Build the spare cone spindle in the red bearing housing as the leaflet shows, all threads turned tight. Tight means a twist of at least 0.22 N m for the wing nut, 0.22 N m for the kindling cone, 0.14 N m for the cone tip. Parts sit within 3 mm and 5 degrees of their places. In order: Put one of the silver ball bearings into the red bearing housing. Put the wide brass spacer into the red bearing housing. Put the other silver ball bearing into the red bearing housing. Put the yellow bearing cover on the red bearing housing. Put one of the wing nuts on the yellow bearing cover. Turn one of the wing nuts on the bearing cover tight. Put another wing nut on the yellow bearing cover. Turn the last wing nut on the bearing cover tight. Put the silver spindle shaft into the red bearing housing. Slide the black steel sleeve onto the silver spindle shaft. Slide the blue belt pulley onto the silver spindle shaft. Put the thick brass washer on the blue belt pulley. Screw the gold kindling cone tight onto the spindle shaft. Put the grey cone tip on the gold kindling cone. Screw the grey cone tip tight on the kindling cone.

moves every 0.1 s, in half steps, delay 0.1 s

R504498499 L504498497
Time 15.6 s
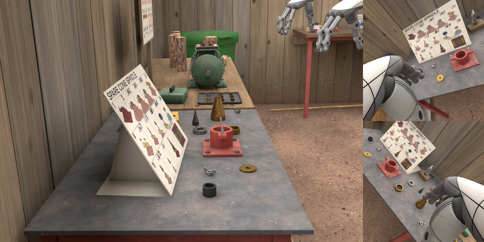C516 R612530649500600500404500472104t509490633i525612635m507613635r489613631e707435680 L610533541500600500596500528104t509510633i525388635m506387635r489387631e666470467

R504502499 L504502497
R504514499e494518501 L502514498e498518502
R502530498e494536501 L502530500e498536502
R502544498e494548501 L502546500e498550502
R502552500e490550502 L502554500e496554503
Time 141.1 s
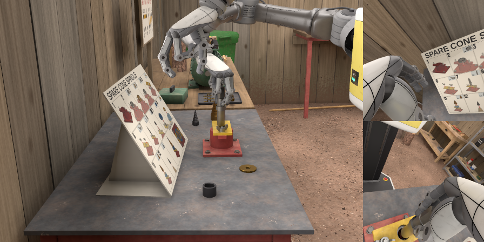C516 R531576566502600499560498420015t516534634i526564636m507566635r489547560e563511654 L504538498500600501595499531054t513484634i525414636m507414635r489456572e570478430

R502518500t501523492
R502508500t501523492
Rt501523492
Rt501523492
Rt501523492i497487495
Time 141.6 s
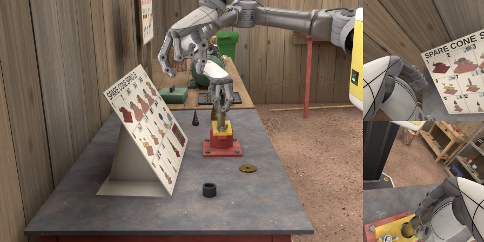C516 R531580566503600499560498420015t516534634i526564636m507566635r489547560e562513653 L504538498500600501595499531054t513484634i525414636m507414635r489456572e570478430

Rt501523492
R502504502t501523492
R502520502t501523492
R504538499t501523491e493524495
R502548500t501523491e490526491
R502546500t501523491e490526491
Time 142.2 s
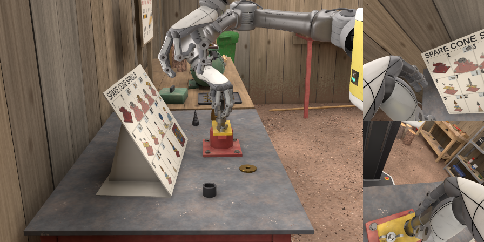C516 R532586566503600499560498420015t516534634i526564636m507566635r489547560e562516653 L504538498500600501595499531054t513484634i525414636m507414635r489456572e570478430

R502536500t501523492e493522493
R504532501500500500500t501523492m500490496e493522493
R503536504t502524492i497489496e495526497
R501536504t502524492e493522493
R501530504t502524492e495516495
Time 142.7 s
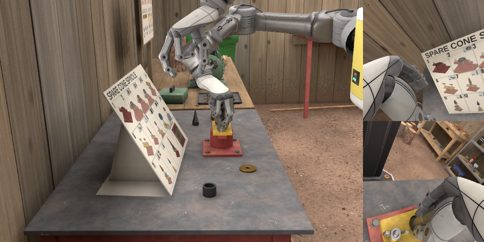C516 R532592566502600499561497420015t516533634i526563635m507565634r489547560e561519652 L504538498500600501595499531054t513484634i525414636m507414635r489456572e570478430

R501528504t502524492i498489496e495516495
Rt502524492e498518498
R501528504t502524492
Rt502524492
Rt502524492
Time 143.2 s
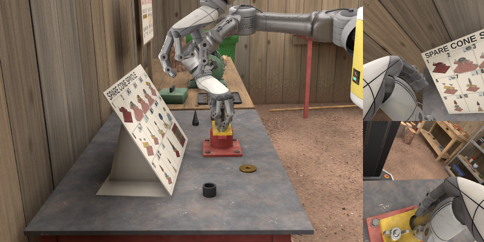C516 R532592566502600498560497420015t516533634i526563635m507565633r489547560e561520652 L504538498500600501595500531054t513484634i525414636m507414635r489456572e570478430

R501524504t501512497i499495499m500495499 L498498486
R501514504t500501500i500500501m500499500 L497498458
R503504504t500499500i500501500m500501500 L493500422500502500500
R503498504t500499500 L492500392
R502494502t500499500i500501499m500501500 L494498379
R502490502t500499500 L498496387
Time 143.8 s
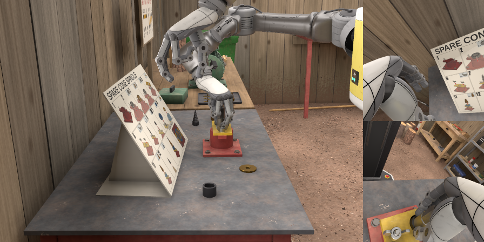C516 R531592566503600499561497420019t515531634i527566635m507567634r489547560e561520653 L502539481501600501595499531054t513484634i525414636m507414635r489456572e580483416

R502474502t499495500i499504500m500504500e499482496 L497496409498502500500
R503450504t499492500i500512500m500510501r500498505e502470498 L498496436e532510472
R502418500t498490500i499515500m500515501e504458499 L500498462e518504487
R501390494t499492500m500511501r500499506e505448495 L501498484
R494406464500506500500r500499506e492456477
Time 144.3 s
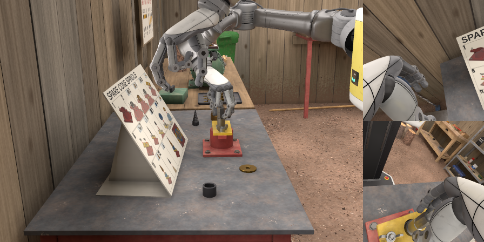C516 R531579566502600499560498420041t514522634i526579635m507580635r489545565e562511653 L501538463501600500596499529054t513484634i525414636m507414635r489456572e589485409

R487460421500516500500r500499505e469480446
R479512386500522500500r500499504e453502423
R475536372500524500500r500499502e449510409
R477540370500526502500
R479542372501526504500
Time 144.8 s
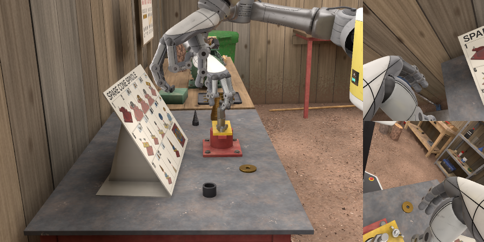C516 R527575542503600500548498412047t513519634i526582635m507582635r489544571e553508634 L501539462501600500595499530054t513484634i525414636m507414635r489456572e589485409

R479542372499524504500e463516397
R477542372499524504500e468514390
R477540372499524504500e475512386
R479540372499526504500e481518384
R481540382498524502500e488522387
